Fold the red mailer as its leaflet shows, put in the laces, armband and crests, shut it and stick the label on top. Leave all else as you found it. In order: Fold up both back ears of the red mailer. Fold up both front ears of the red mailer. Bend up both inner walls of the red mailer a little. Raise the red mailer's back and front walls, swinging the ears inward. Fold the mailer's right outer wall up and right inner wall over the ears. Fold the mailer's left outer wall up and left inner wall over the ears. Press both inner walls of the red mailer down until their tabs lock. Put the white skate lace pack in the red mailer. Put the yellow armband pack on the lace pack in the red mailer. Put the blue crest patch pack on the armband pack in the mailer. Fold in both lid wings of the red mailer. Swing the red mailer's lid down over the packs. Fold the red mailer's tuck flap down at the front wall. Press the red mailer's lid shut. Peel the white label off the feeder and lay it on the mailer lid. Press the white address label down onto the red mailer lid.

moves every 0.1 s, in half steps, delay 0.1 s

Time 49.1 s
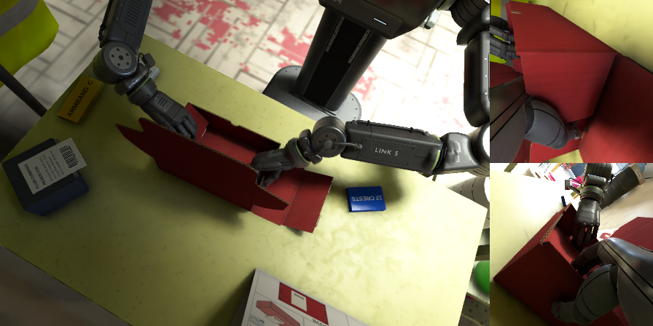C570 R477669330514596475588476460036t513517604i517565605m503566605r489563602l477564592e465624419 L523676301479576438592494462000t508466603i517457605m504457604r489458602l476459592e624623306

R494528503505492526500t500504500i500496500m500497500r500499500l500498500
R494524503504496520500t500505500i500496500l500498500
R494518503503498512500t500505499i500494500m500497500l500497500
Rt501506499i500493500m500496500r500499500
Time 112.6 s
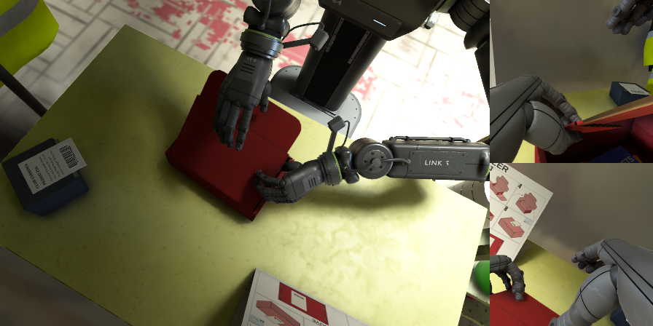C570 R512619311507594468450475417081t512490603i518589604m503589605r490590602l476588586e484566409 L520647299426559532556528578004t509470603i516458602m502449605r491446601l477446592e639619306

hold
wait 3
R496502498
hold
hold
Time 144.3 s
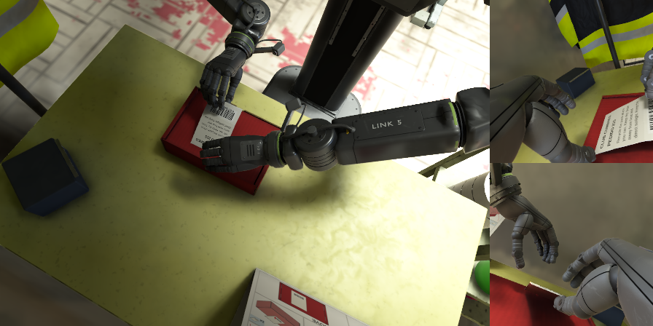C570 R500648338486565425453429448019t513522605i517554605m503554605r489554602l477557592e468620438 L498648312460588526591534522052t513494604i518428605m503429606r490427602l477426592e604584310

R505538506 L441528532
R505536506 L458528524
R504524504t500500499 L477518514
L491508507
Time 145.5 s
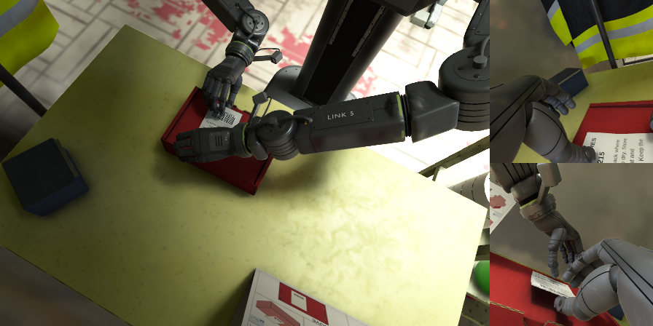C570 R501656339486565425453429448019t512522604i517554605m503554605r489554602l477557592e469624438 L486655318460588526591534522052t513494604i518428605m503429606r490427602l477426592e591591315

R504498504 L502516502
R505500508
R507502513500502500500 Lt498501501
R510500521e498498504
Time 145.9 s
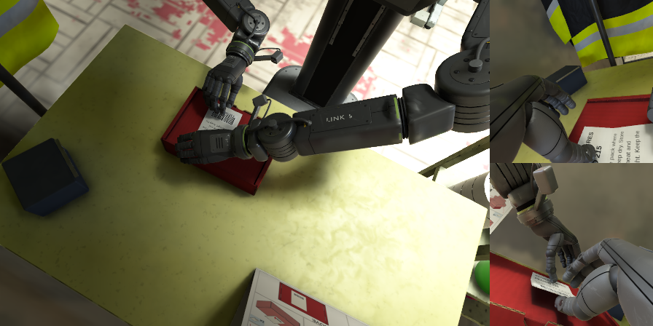C570 R501656339486565425453429448018t512523604i517554605m503554605r489554602l477557592e470624438 L487657318461588526591534522051t515492604i518428605m503429606r490427602l477426592e591593316

R515498529t501501500 Lt496502501
R517498530 Lt496503501
R513498525 Lt496504500
R508500515t500501500 Lt495504500
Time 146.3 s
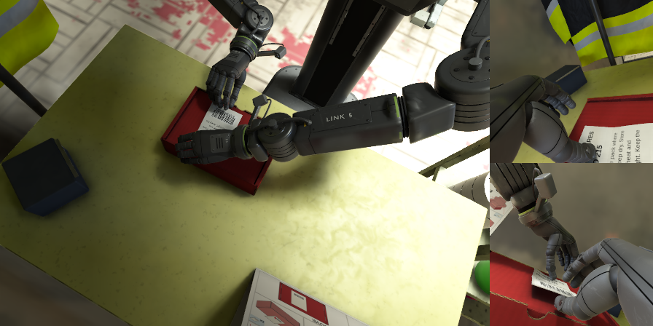C570 R503656343485565425453429448018t513523604i517554605m503554605r489554602l477557592e469624440 L487657318461589526591534522050t515491605i518428605m503429606r490427602l477426592e591593316

hold
Lt495505500
Lt494505499
Lt494506499
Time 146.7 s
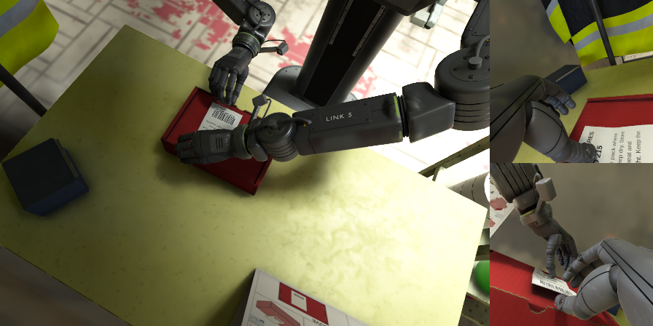C570 R504656345485565425452429448017t513524604i517554605m503554605r489554602l477557592e470624441 L487657318461589526592533522050t515491605i518428605m503429606r490427602l477426592e590592316

Lt493506499
Lt493506499
R498500500
hold
Lt493507500
Lt492507500
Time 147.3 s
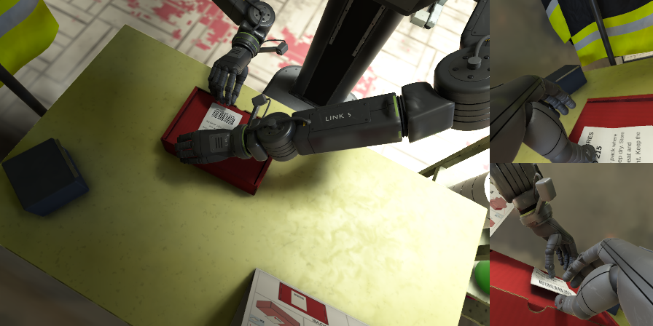C570 R504656345485565425452429448017t513524604i517554605m503554605r489554602l477557592e470624441 L486657319461589526592534522051t514492604i518428605m503429606r490427602l477426592e590592316

hold
hold
R483498512504500498500
R462498522508500497500 Lt492508499
R436502521512500495500 Lt491508499
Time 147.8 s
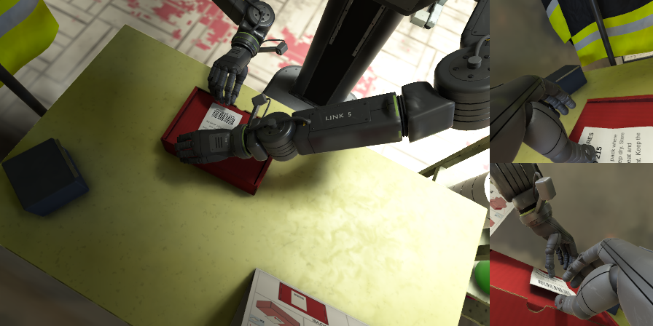C570 R503656346485565425452429448017t513524604i517554605m503554605r489554602l477557592e469623442 L486657319461589526592533522051t514492605i518428605m503429606r490427602l477426592e590592316

R425508512512500495500 L500510502
R438518502510500495500 L500508502
R462526500 L500506504t491509499
R484520498 L507506511
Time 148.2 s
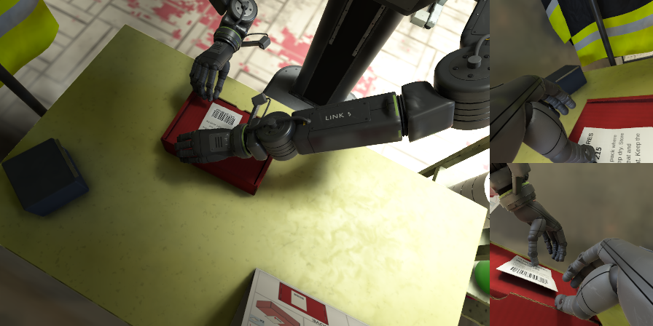C570 R493658348487570429451434444017t513524604i517554605m503554605r489554602l477557592e468616449 L486657319461589526592533522051t513492605i518428605m503429606r490427602l477426592e590592316

R496514498502500500500 L513506525
Rt497494502 L522506540500502502500t494510498
R500506498t496492502 L530508553t497512498
Rt495490502 L534508563t501514499
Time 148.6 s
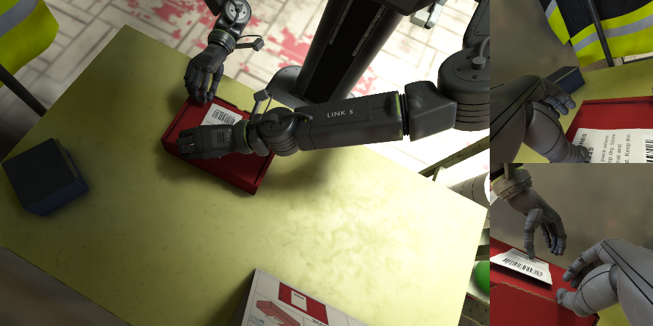C570 R491660348488571430450435443011t515531603i517554605m503554605r489554602l477557592e468616449 L487656322461588525591534522048t505489604i518428605m503429606r490427602l477426592e592592315

Rt495488503 L535508569t504513500
Rt494487503 L535510571t506514500
Rt494486503 L533512567t509514500
Rt494484503 L525510550t509512499
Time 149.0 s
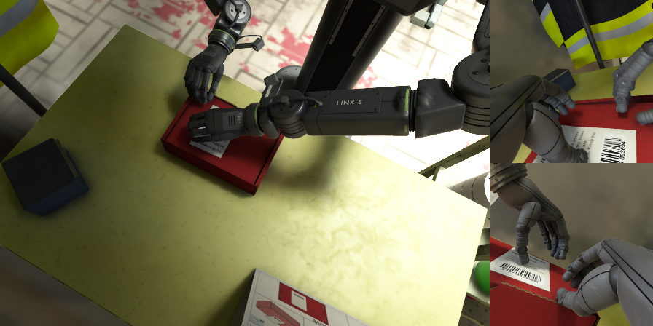C570 R491660348488571430450435443011t515531603i517554605m503554605r489554602l477557592e468616450 L493656331461588525591534522051t505493604i518428605m503429606r490427602l477426592e595590313

Rt493483502 L515508533t508511499
R500500500t493482502 L508496519t506509499
R500490502t493481502 L507478511t504507499
R499470510t492481502 L519452504t502503500
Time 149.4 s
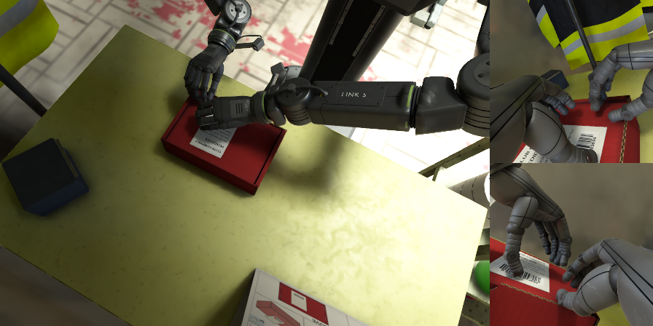C570 R491659348488571430450435443012t514530603i517554605m503554605r489554602l477557592e468616450 L496657338461588526592534522057t514499604i518428605m503429606r490427602l477426592e596590312

R496450522t492481502 L538428496t499495501e535432490
R482438542 L567418489t497492501e559418486
R463434556t499497500 L591420483t497492501
R442442564t504510499 L612434477
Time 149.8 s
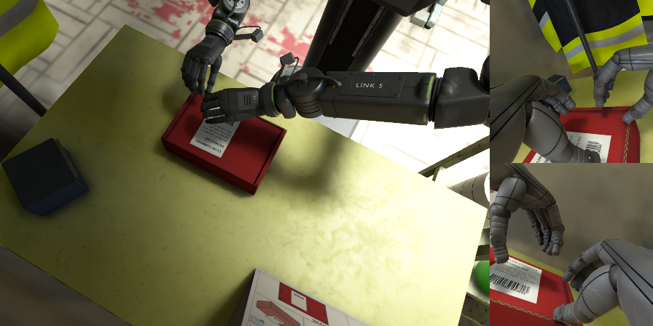C570 R489653351488571431450435442031t507511605i517554605m503554605r489554602l477557592e467611454 L500648337461588526591534522057t515498604i518428605m503429606r490427602l477426592e602581311

R424452566t505513499 L622450474
R418466563t505511499 L618466472
R419478556 L602478476
R444488538 L571488483
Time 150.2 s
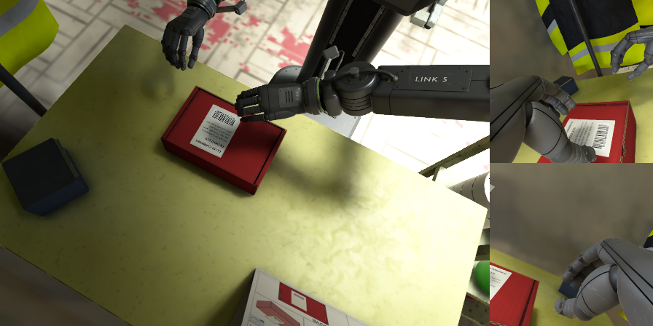C570 R478645361488571430450435442020t511521605i517554605m503554605r489554602l477557592e470597469 L519638333460588525591535522052t513494605i518428605m503429606r490427602l477426592e620572308

hold
hold
hold
hold
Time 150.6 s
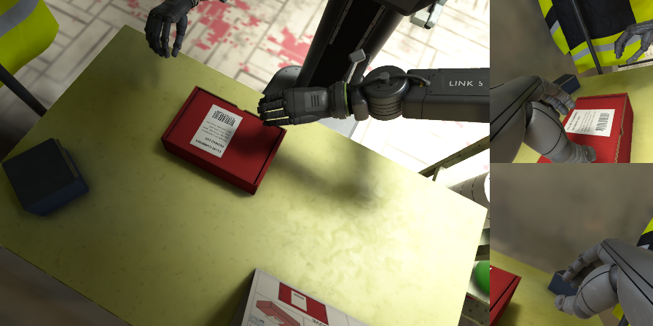C570 R470643366488571431450435442018t513524604i517554605m503554605r489554602l477557592e473592474 L527637331460588526591535522052t513493605i518428605m503429606r490427602l477426592e629571308

R502498502
hold
hold
hold
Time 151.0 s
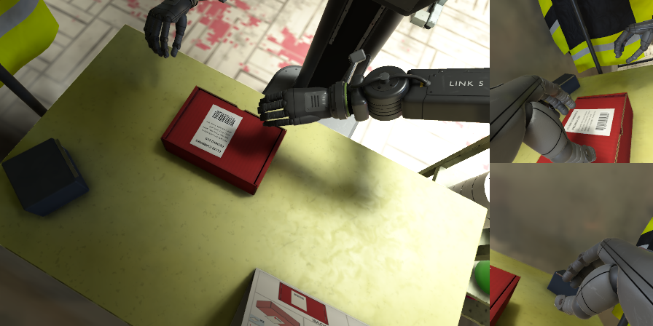C570 R470643366488571431450435442018t513524604i517554605m503554605r489554602l477557592e473592474 L527637331461588526591534522052t513493605i518428605m503429606r490427602l477426592e629571308

hold
hold
hold
hold
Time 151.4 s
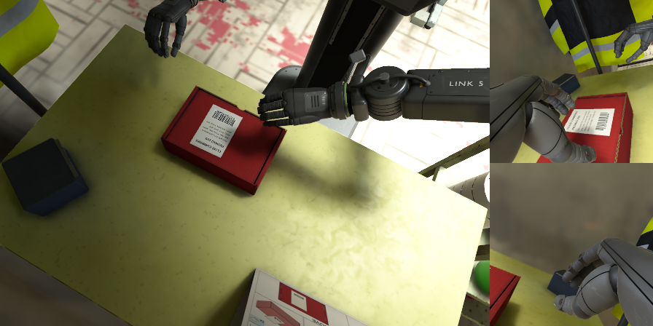C570 R470643366488571431450435442018t513524604i517554605m503554605r489554602l477557592e473592474 L527637331461588526591534522052t513493605i518428605m503429606r490427602l477426592e629571308

done
